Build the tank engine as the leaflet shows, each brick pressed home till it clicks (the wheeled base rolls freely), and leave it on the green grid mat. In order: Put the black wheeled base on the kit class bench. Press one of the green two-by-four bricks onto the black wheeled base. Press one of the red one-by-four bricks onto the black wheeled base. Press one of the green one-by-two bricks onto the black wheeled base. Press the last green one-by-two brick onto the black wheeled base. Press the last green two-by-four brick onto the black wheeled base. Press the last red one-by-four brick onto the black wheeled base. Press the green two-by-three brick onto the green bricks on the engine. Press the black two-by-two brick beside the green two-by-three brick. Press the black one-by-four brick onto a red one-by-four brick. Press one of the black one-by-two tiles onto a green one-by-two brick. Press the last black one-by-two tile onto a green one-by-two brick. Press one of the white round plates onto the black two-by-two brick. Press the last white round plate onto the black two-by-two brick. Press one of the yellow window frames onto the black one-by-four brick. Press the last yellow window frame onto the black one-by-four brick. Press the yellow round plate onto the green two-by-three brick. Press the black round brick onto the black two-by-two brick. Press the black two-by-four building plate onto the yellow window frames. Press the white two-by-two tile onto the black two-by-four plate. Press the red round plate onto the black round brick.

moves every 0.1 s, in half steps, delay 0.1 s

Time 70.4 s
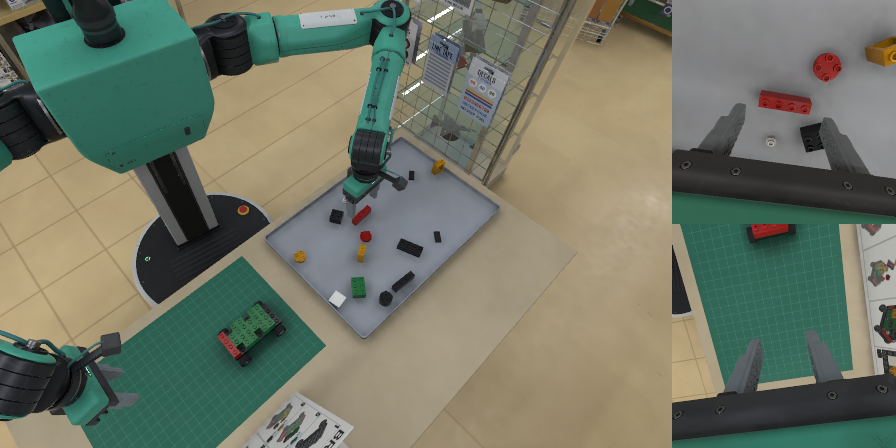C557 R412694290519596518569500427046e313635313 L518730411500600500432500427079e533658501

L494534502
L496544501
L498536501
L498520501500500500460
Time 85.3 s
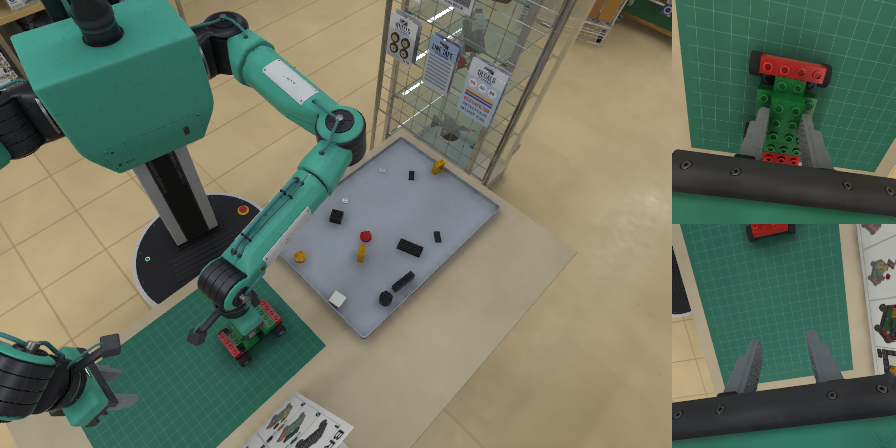C557 R411694289519596518569500427046e313634313 L453728328500600500432500573031e503659405

hold
hold
L501498504500500500513
hold
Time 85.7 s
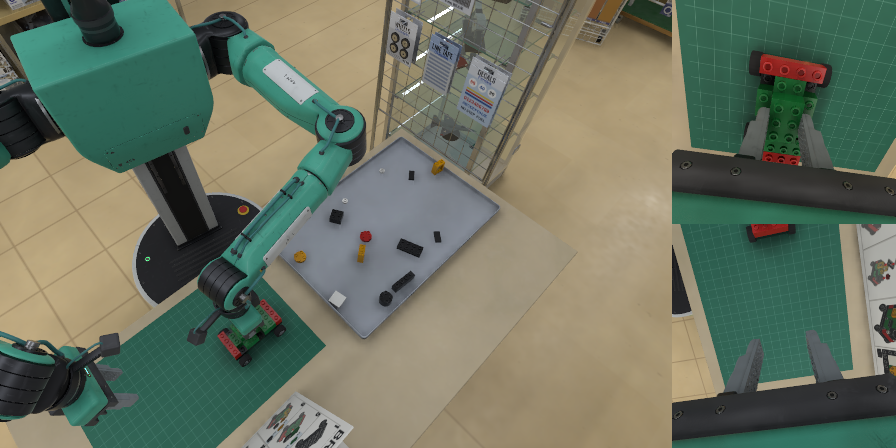C557 R411694289519596518569500427046e313634313 L453728328500600500432500573032e503659405

L499498503
L499498503
L501496502
L501486502
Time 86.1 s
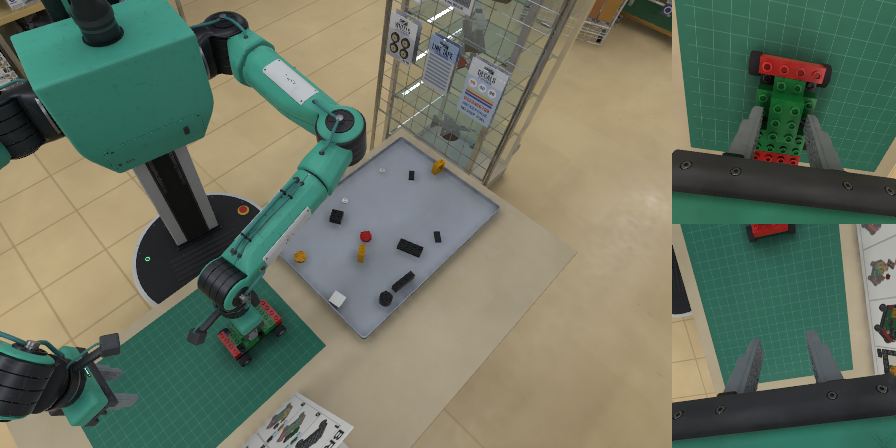C557 R411694289519596518569500427046e313634313 L453728328500600500432500573044e503659405

L502470506
L509442518500498500500
L520424535500496500500e525456525
L541442568500490500500
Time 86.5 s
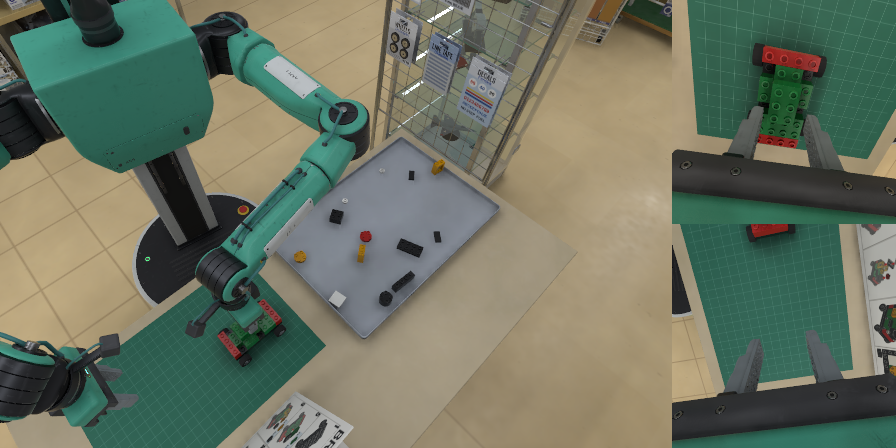C557 R411694289519596518569500427046e313634313 L454719330500600500431500572044e504655406

L560470599500484500500
L570488614501482502500
L571496616501480502503e572498607
L571502616502478499500e563496611
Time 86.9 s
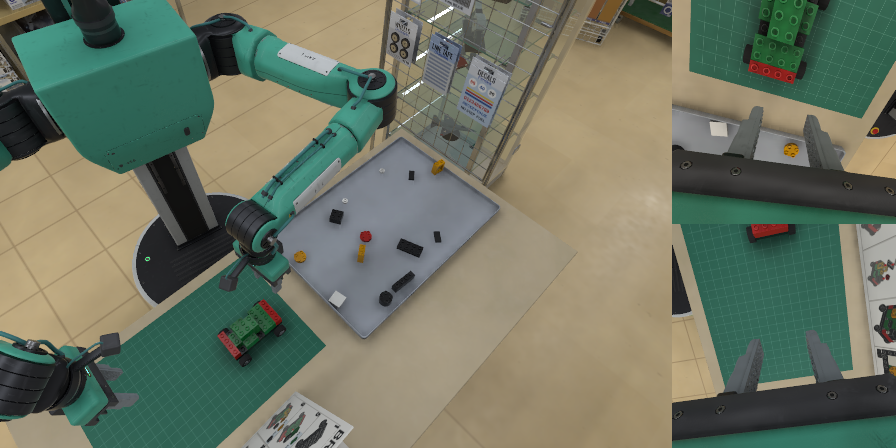C557 R412693290519596518569500427046e313634313 L467713351500600499423500564044e519650423

L571506616502478499500e553498614
L570510614502476499500
L570512614500476500500
L569518617501478502500
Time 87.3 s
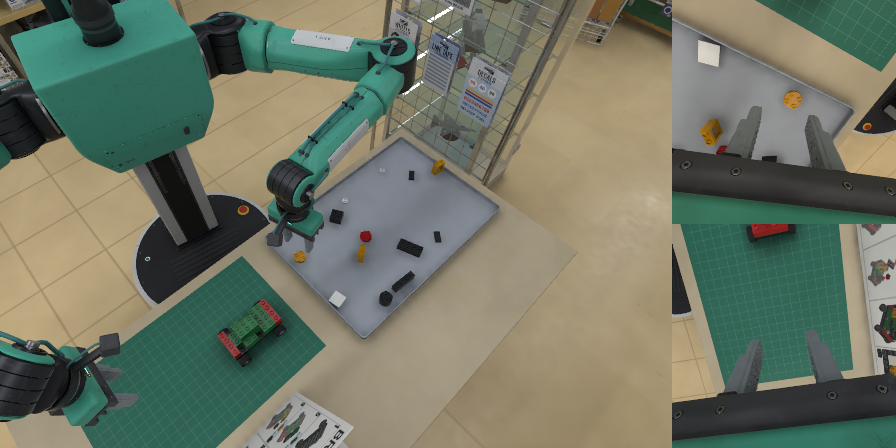C557 R411694289519596518569500427046e313634313 L482714376500600499413501549047e531650450

L568522615503478501500
L567532611502480499500e508514632
L563540602502482499500e500516622
Re506504498 L548546580502486499500e493518593
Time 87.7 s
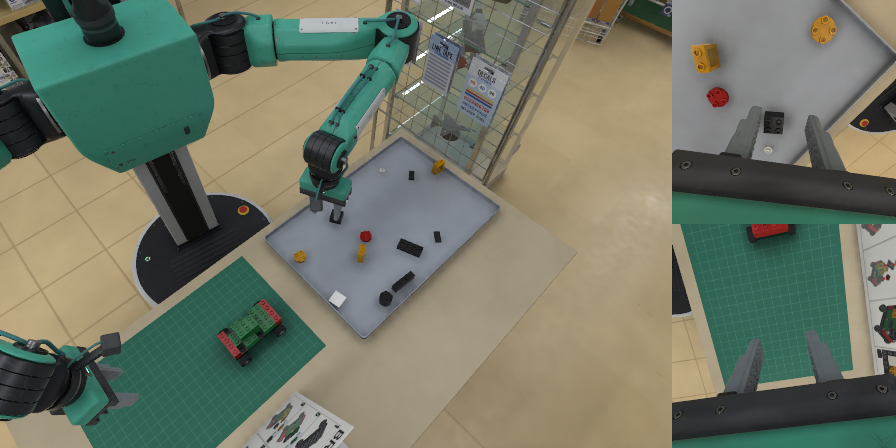C557 R412694290519596518569500427046e313634313 L497720400500600499406500535047e536653480

L532548554502490499500
L515536528
L504518509
L499508503
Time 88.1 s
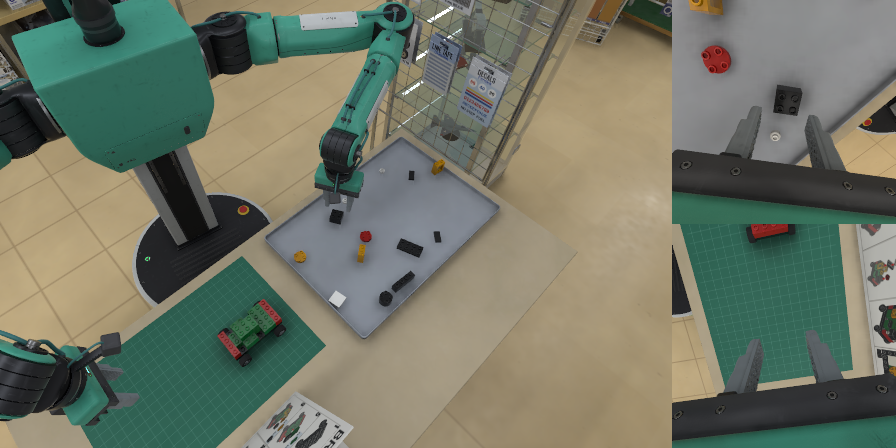C557 R412693290519596518569500427046e313634313 L503729410500600500404500529047e534657495

L498502501
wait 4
L498498501
L497498499
hold
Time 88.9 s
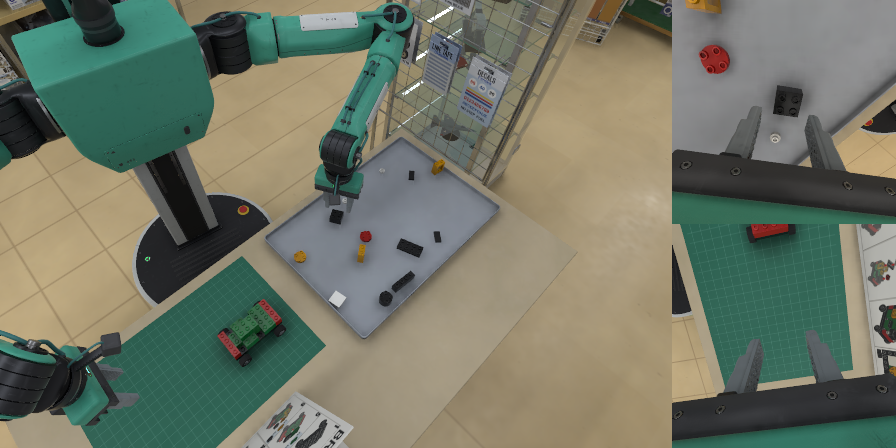C557 R412694290519596518569500427046e313634313 L503730410500600500404500529047e534657495

hold
hold
L496508501
L494518500498498501500
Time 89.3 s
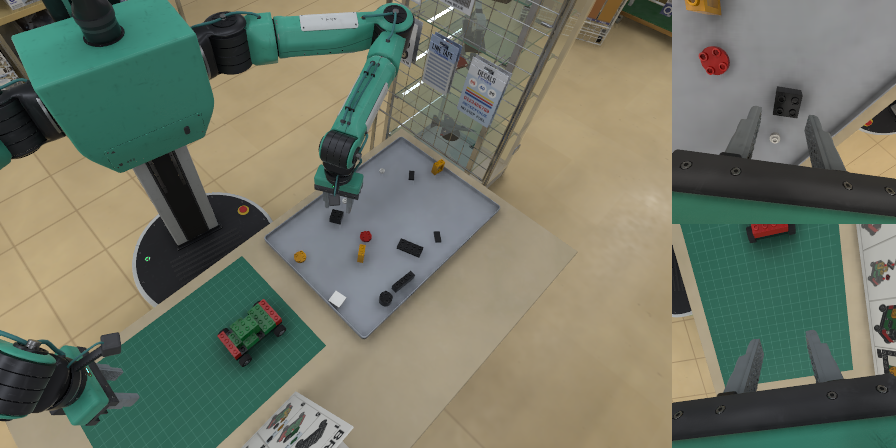C557 R412694290519596518569500427046e313634313 L503730410500600500404500529047e535657495

L494534500
L496544500500498500500
L497536499
L498520501499500498460
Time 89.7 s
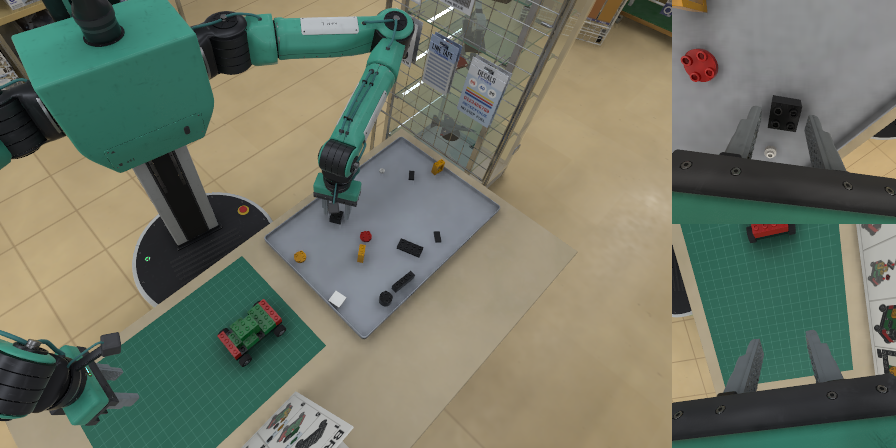C557 R412694290519596518569500427046e313634313 L502738410500600500404500528047e535660493

L499508503499500498460
L499500503500500500464
hold
L498496501
L498480501
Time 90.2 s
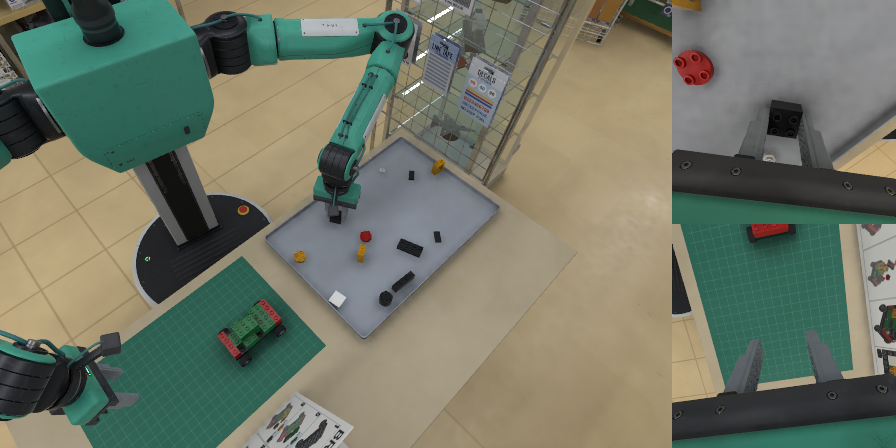C557 R412694290519596518569500427046e313634313 L502740410500600500404500528031e535661493

L494460496500502500500
L478438472500506500500e506476466
L460422442500512500500
L446430418500516500500
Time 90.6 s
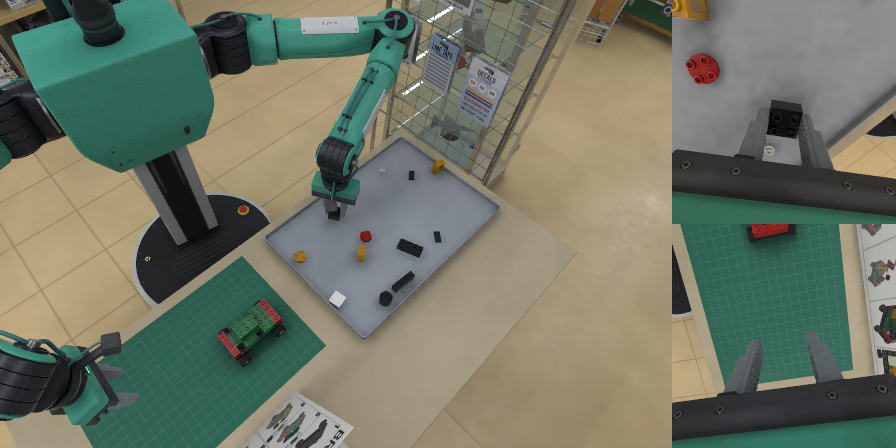C557 R412693290519596518569500427046e313634313 L500732407500600500405500530031e535658490

L436448403500518500500
L430462397500518500500e490480364
Re506500498 L428468393498518501500e476482361
L428478393498520501500e467490365
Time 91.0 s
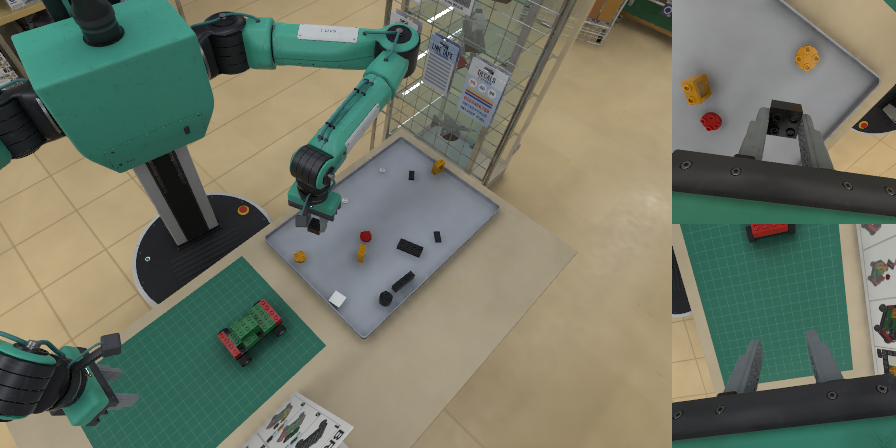C557 R412694289519596518569500427046e313634313 L487720386500600501409500542031e535653465

L428484393500522500500e458494370
L427484391498522501500
L426490392497520499500
L428496393497520499500
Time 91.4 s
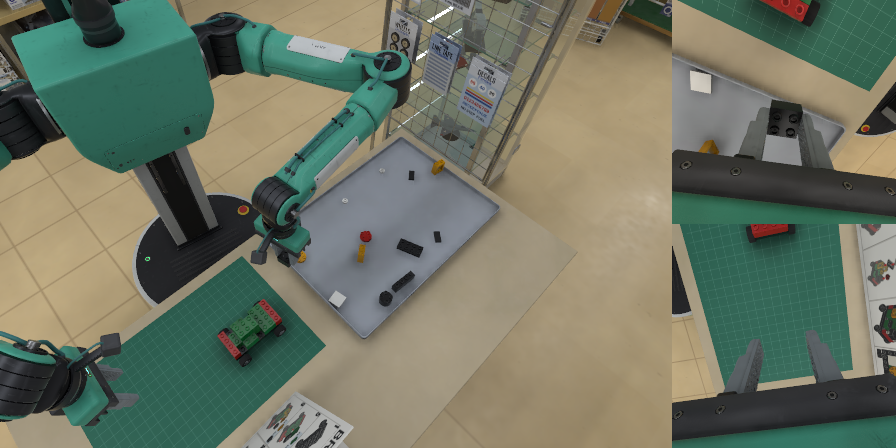C557 R412694289519596518569500427046e313635313 L471716362500600501417499556031e526651436

L428500393498520501500e426506392
L431504396498518501500e420504400
L436506403497516499500
L447510420498512501500
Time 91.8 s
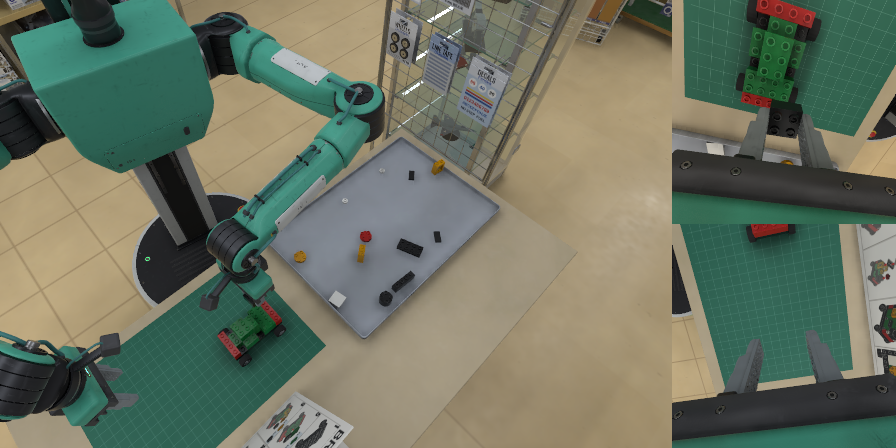C557 R411694289519596518569500427046e313635313 L455716338500600501426499568031e510651412

L461512438498508501500
L475516458
L485516474497502499500
L495514487
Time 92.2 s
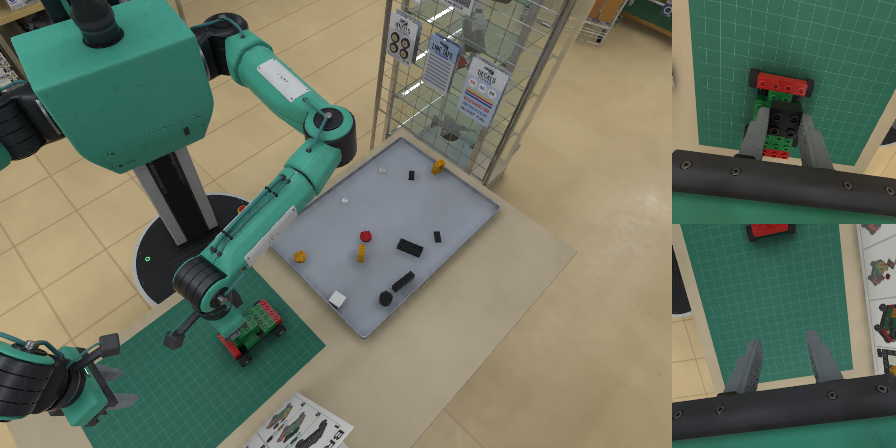C557 R411694289519596518569500427046e313635313 L446719323500600501431499572031e497655399

L501510497
hold
L501500504
hold
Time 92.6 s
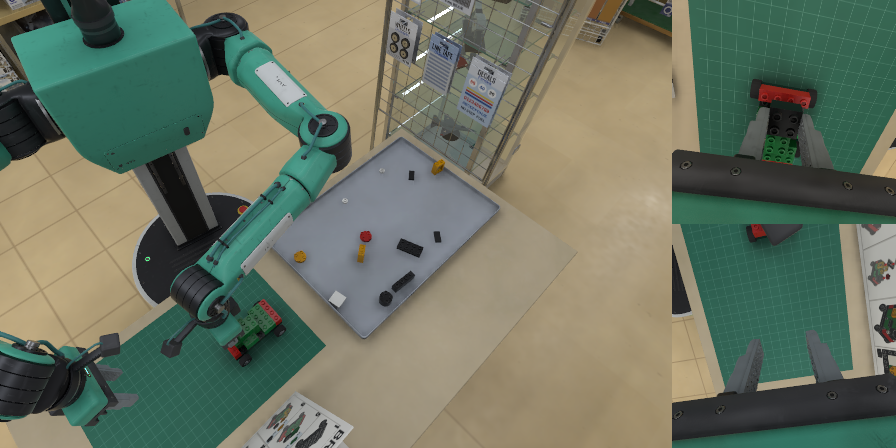C557 R411694289519596518569500427046e313635313 L445721321501600500431500573031e495656398

hold
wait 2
L502498506
hold
hold
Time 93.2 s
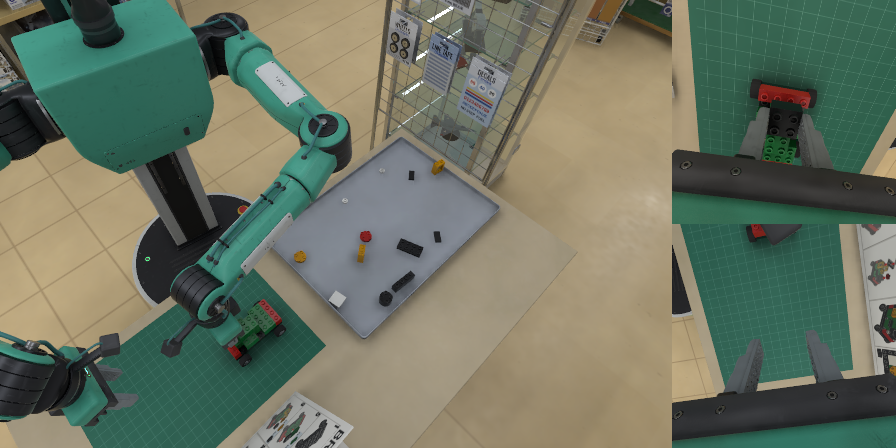C557 R411694289519596518569500427046e313635313 L445721321501600500431500573031e495656398

L501498502
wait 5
L501504502
L501512502500502500500
L501518502
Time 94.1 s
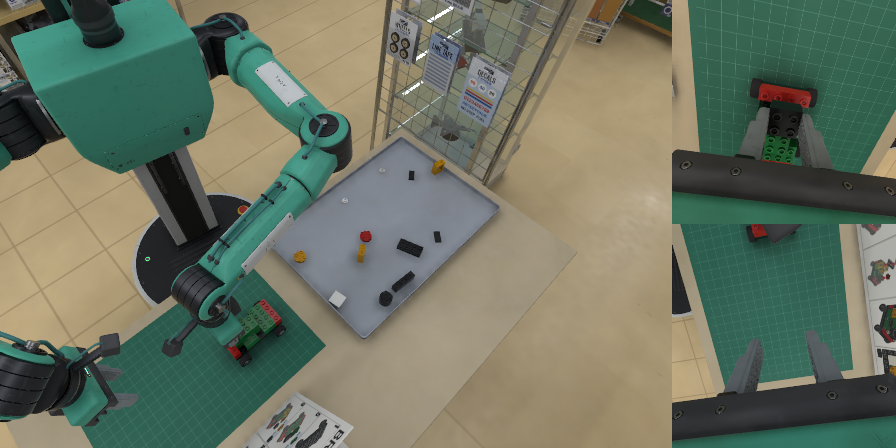C557 R411694289519596518569500427046e313635313 L445722321501600500431500573031e495657398

L501518502e497506499
L501516504
L501510504
L501508504
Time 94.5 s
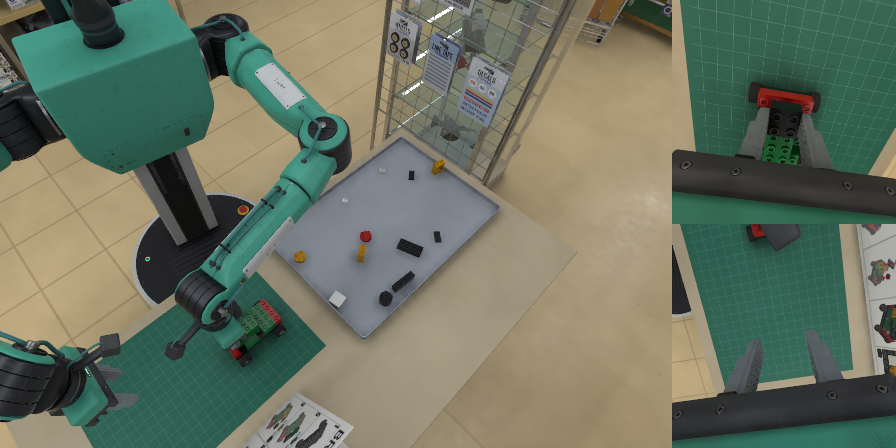C557 R411694289519596518569500427046e313635313 L445726321501600500432500573031e495658398

L501506504
L501506502
L501508502
L501512502
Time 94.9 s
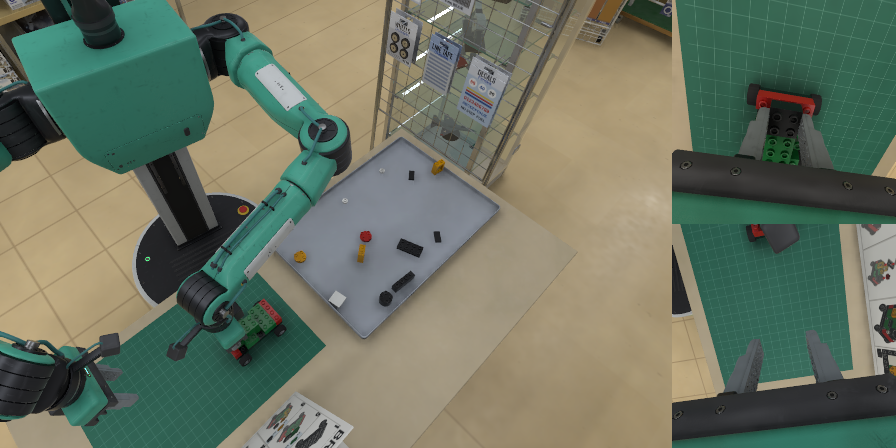C557 R411694289519596518569500427046e313635313 L445728321500600500432500573031e495659398

L501516502
hold
hold
L503506503500500500500
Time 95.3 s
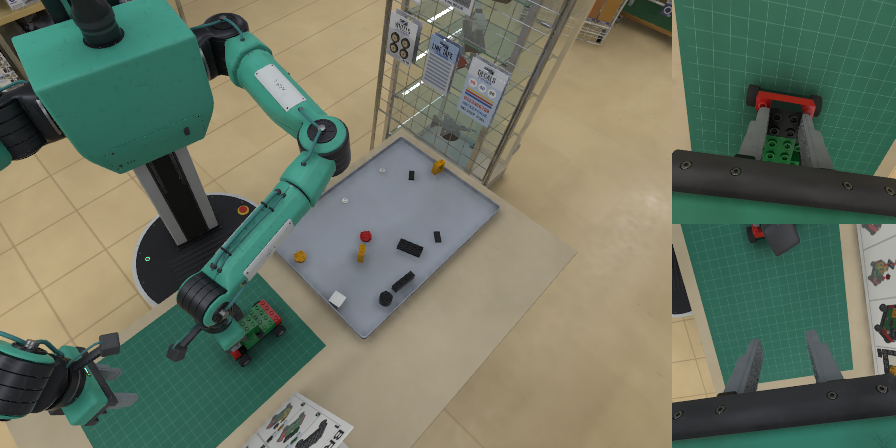C557 R411694290519596518569500427046e313635313 L445728321500600500432500573031e495660398

L504500505
hold
L501498502
hold
